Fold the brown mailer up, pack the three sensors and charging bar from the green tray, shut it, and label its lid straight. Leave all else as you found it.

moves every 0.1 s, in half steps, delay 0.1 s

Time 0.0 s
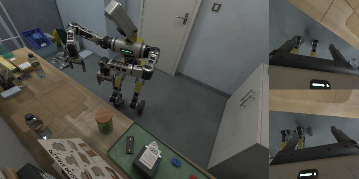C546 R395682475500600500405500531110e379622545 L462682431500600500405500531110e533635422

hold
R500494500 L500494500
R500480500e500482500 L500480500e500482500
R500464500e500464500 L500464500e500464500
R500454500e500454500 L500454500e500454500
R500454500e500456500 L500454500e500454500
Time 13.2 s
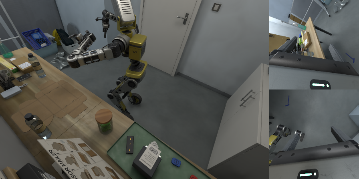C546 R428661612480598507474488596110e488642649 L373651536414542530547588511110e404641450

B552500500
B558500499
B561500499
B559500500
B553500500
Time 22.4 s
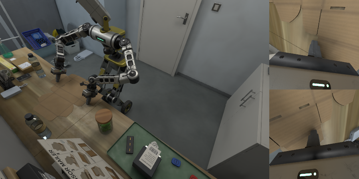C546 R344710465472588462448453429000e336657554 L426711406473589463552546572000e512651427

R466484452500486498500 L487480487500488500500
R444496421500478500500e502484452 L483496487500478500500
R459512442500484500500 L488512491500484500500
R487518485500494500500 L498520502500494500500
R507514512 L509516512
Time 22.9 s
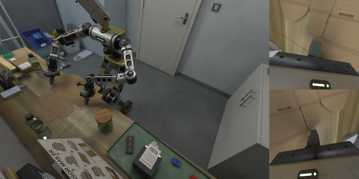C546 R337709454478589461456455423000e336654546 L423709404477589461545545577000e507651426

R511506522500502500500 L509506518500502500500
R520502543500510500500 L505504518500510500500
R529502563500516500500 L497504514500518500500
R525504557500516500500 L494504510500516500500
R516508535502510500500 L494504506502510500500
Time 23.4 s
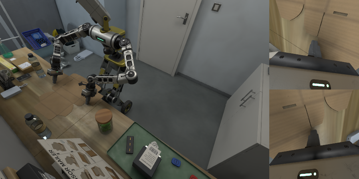C546 R341711462475589461451454426000e336655553 L424711407475589462549546574000e509652426

R507508518 L496504504
R502508508504502498500
hold
R500508502
R502502502500502498514 L498502504504498500500
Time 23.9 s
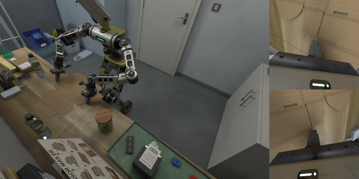C546 R343710467473589462448454428000e336656556 L424711408473589463552546572000e510652426

R510474500496512494508 L496490500518472509500
R524450497489524488513 L494476496533444518500
R546450494477536483500 L494472490543428522500
R570474501473546477514 L492476490547422524500e494498498
R580492502471552475500 L491482488547420524500
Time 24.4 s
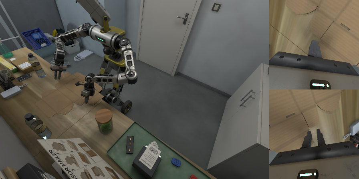C546 R348703466474587459433453442019e335655556 L423707407475593473518532593000e509652426

R582494502469552475512 L489484484545420524500
R582494504469552475500 L489490482547420524500
R582494504471552475512 L487492481547420526500
R582496502471552475500 L487494481547420524500
R582498502469552475512 L489496480547420520500
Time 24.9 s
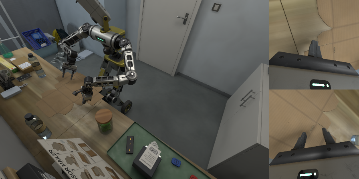C546 R370700467471580448407462494056e342668552 L420704403465594493445486582000e508654427

R580510504469552473500e561564467 L487496481551422510500e486504499
R578522504471550473513 L487498481556424499500
R574532503471550475500 L485498481558426493500
R568538501473548477500 L483502483560426491500
R542534500481530487500 L483504485560426491500
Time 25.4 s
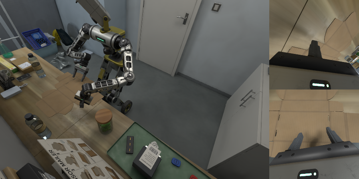C546 R392704468462573443412491546081e360686544 L416703398459590511410458510000e502656427

R514526501 L481506489560426493500
R500520500 L480510493560426493500
R498518500 L480516497560428491500
R498514500 L476520503554434491500
L470526509546444496500
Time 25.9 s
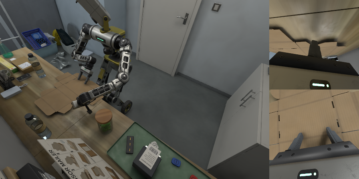C546 R397711468459570442418500558081e367691546 L411705395451582530429482432000e492659427

L461518518532468509500
L455508528521490519500e484518511
L452502534515498525500
L452502534513500527500
L452502534515500527500
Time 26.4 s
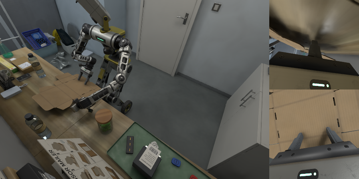C546 R397711468459570442418500557080e367691546 L401708401435566538450501414000e487664431

R498498498 L453500532513500525500
R489482484 L471502519509500516500
R479466469 L490500506
R472470459e487482471
R470484455e487482473
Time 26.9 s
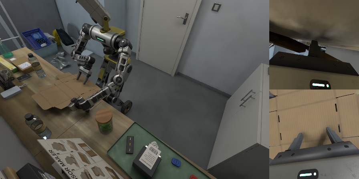C546 R395708465459571442418500558081e366690544 L392709407425550544449500414000e482669434

R472504459
R479520469500500498500
R487522483
R496518496 L500498500500502502500
R498514498500500500500 L498486500502510504500
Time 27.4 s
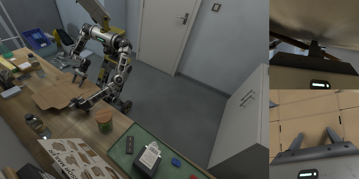C546 R388709456459571442418500558081e364688540 L392709407425550544450500414000e482669434

L498472502504518508500
R500514500 L502458508506512510500
L509452514506504508500
L517452521504502506500
L521458529504500506500
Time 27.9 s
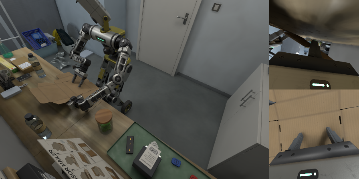C546 R388708456458570442419500558081e364688540 L393701409427544552442500418000e481667433

R498522498 L524464537506500506500
L526470541506502506500
L528478545506502506500e558514509
L528484549506502506500e559514511
L528492549506502506500e553514514
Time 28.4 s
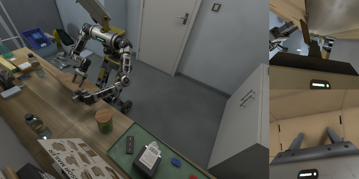C546 R388708456458570442418500558081e364688540 L400691417424538553443499418000e497671435

L526496547
L522502545504502502500
L520508539
L517510529502502500500
L515508523
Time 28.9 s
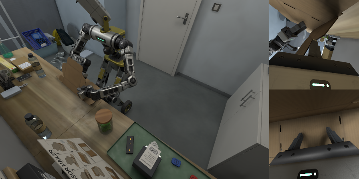C546 R388708456459570442418500558081e364688540 L407691428423535554443500418000e509674438

L507506516
L500504504
L485496475
L469490443
L468502417
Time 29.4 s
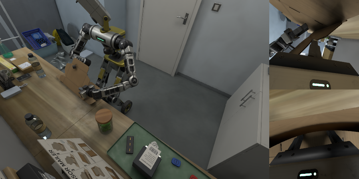C546 R388708456459570442418500557081e364688540 L407691428423534554442500418000e509675439

L474522409498500494500
L492544412476500467500
L516554417455500438500
L545546430449498430500
L560532447455498438500
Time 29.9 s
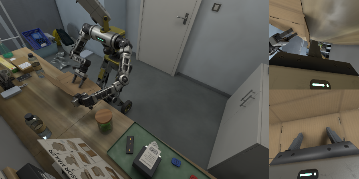C546 R388710456459570442418500558081e364688541 L404698406434559548441500419000e492664430

L543516472472498461500
L516504489
hold
hold
hold
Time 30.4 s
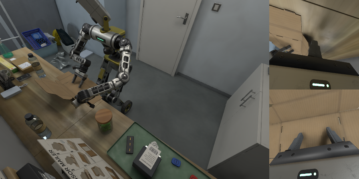C546 R388710456459570442418500558081e364688541 L412702399455584531442500418000e493658427

hold
L498502500
hold
L498502500
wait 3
L463524520500508500500
L434540541500516500500
L462518546e478508505
L514480541e542498494
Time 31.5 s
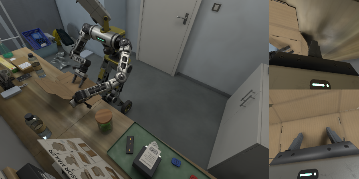C546 R388710456459570442418500558081e364688541 L405706404457584534437500422000e486659428

L538462548500500500500
L533462563
L503466566
L475474563
L456490552
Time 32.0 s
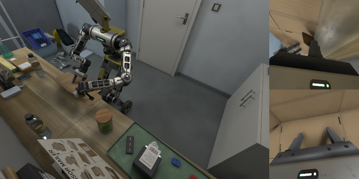C546 R388709456459570442418500558081e364688541 L409699418458584534437499423000e498659428

L452502536
L451512522
L457518512
L470516503
L490506496
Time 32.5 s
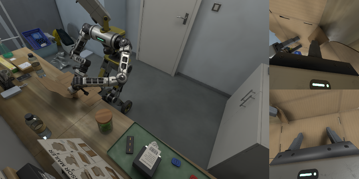C546 R388710456459570442418500558081e364688540 L397699427458584535436500423000e489661429

L533484482
R500506500502504496496 L572466465
R500498500503518478500 L582470446
R502490500506534460496 L572486447
R500482502508544450500 L566502501e564492503
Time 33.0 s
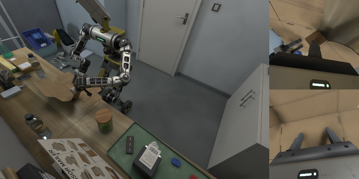C546 R388709456460573445422505562077e365688540 L407695420458584534437499423000e497659428

R500478502508546448496 L565510565
R496480502506546450500 L559516601496502502500
R492484500506544450496e525506481 L547518608490506506500
R484488499508544450500 L527520613484508511500
R480490499508544450496 L509522616483510513500
